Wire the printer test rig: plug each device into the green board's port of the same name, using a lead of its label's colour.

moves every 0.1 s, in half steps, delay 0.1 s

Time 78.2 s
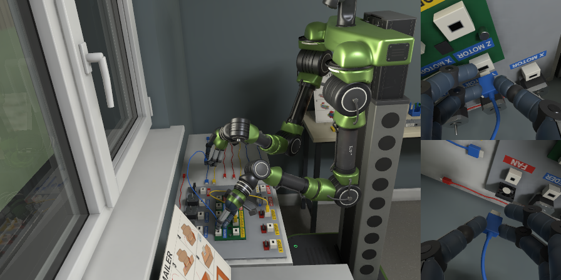C526 R486678573451586513530531410014t500487645i512523647m488514645e573679601 L494704499448585495461471413013t500512645i512477646m488485645e611692523

L503506503
L502508501
L501510502
L502512501
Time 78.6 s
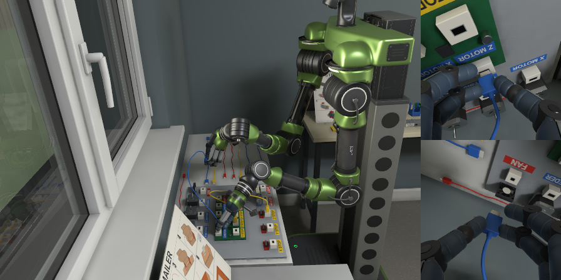C526 R486678573451586513530531410014t500487645i512523647m488514645e573679601 L494706499448585494462470412013t500512645i512477646m488485645e611692523

L502516501
L502520501
L502524499
L502528499
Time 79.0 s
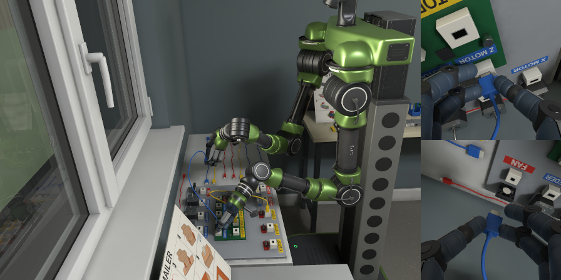C526 R486678574450586513530531410014t500487645i512523647m488514645e573679601 L494707500447584494463470412013t500512645i512477646m488485644e612692523

L502530499
hold
hold
L502512499
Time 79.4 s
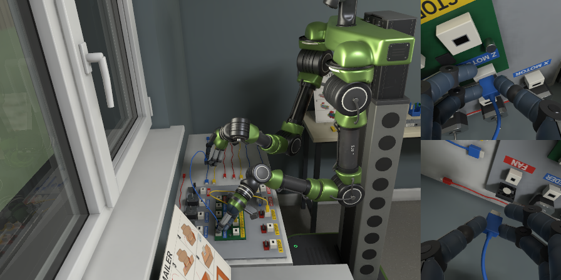C526 R486678574450586513530531410014t500487645i512523647m488514645e573679601 L494708500446584494463470412013t500512645i512477646m488486644e613692524

L502506499
L502504499
hold
hold
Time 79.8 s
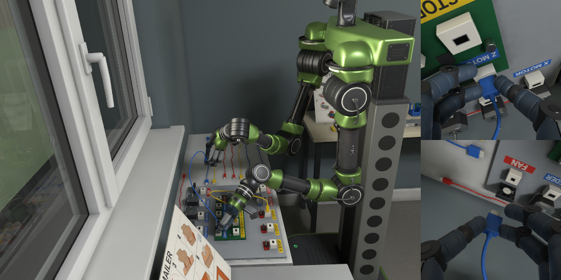C526 R486678574451586513530531410014t500487645i512523647m488514645e573679601 L494708500447585494462470412013t500512645i512477646m488485644e613692524

hold
L502502499t500491496m500512495
R501500498500502500500 L502498501t500499500m500501500
R498500488 L506486500t500502500i500498500m500499500
R492500473499504498500 L515472500t500502500i500499500m500499500
R480502448497506497500 L525450499i500501500
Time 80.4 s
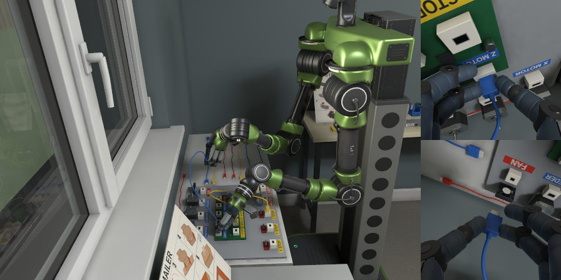C526 R485679572451586513529531409014t500487645i512523647m488514645e572679599 L495707499448585494462470412018t500514646i512476646m488483645e612692523

R467506424494506495500 L537428497499500498500i500504500
R456512401491506492500 L552406493502498493500t500503500i500505500
R452516387491502492500 L563390481506494486500t500506500m500500501
R462512374493498498500 L558390449518482484500m500499502
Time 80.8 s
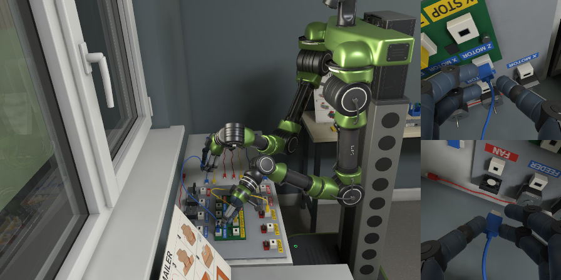C526 R479680557455588512527527408014t500487645i512523647m488514645e565670590 L502693498450587494463472411018t500517645i512480646m488483644e611692524

R479510368497494503500 L548404417528470481500
R500520366498490509500 L556436402531458478500m500499501
R513536375502488512500 L575464400530452474500m500499501
R517564405501488510500 L591488406529454472500
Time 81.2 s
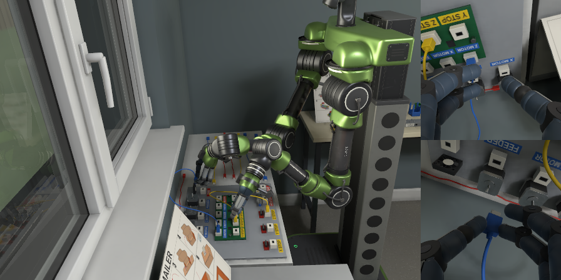C526 R476684536452587510530527409014t500487645i512523647m488514645e563660578 L512681484461592499479490403022t500520645i512481646m488482646e596692520

R515582439500492508500 L592496410528460475500
R510586470 L574496419521472481500
R507578488 L553494432516484489500
R506562498 L528494454
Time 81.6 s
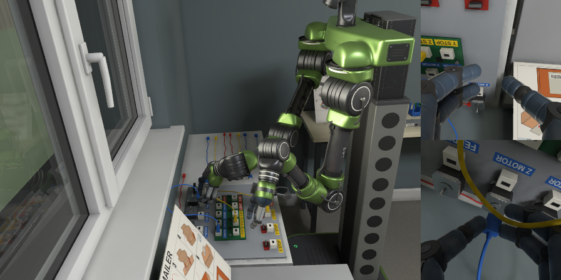C526 R478696528449585509532529410014t500487645i512523647m488514645e565658575 L524681472470595505495504400022t500520645i512481646m488481647e590691514

R504546501
R505528503
hold
L502498501
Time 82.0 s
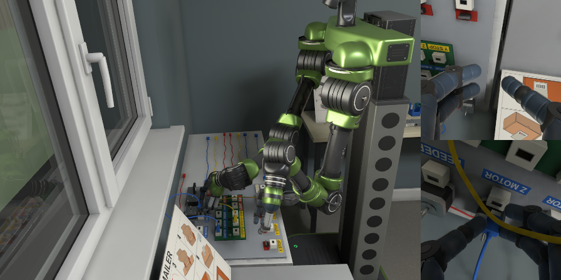C526 R478703527448585509532528410014t500487645i512523647m488514645e565659576 L526680467472596507497507400022t500520645i512481646m488481647e589691513

R501498502
hold
hold
hold
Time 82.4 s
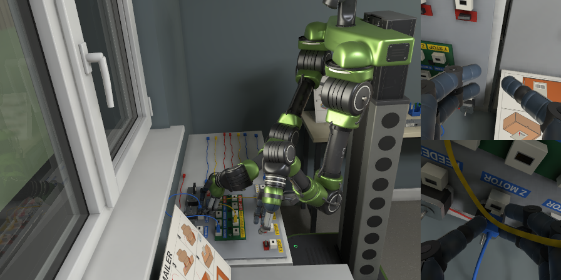C526 R478704527448585508532528410014t500487645i512523647m488514645e565659576 L526680467472596507497507400022t500520645i512481646m488481647e589691513

hold
hold
hold
hold
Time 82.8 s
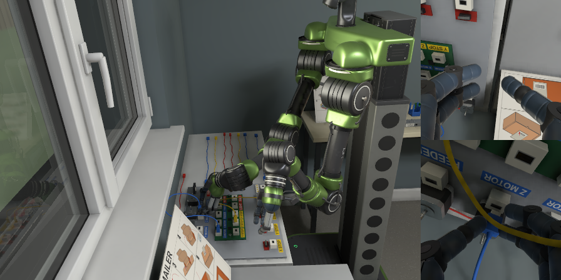C526 R478703527449585508532528410014t500487645i512523647m488514645e565659576 L526680467472596507497507400022t500520645i512481646m488481647e589691513

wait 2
R504498505501498502500
R504500505
R504504505502498501500
R503506503502498501500
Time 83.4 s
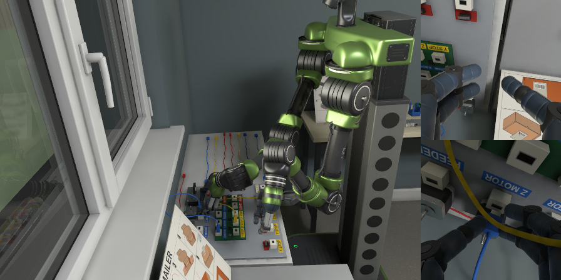C526 R478704528448585508533529410014t500487645i512523647m488514645e565660576 L526680467472596507497507400022t500520645i512481646m488481647e589691513

R503506503
R503506503
R502508501
R502510501
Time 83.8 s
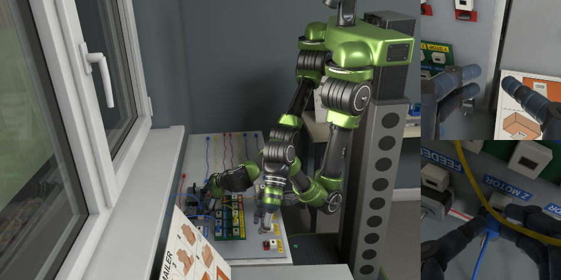C526 R478705528447585509533530411014t500487645i512523647m488514645e566660576 L526680467472596507497507400022t500520645i512481646m488481647e589691513

R502512501
R503514503
R503518503
R501522504
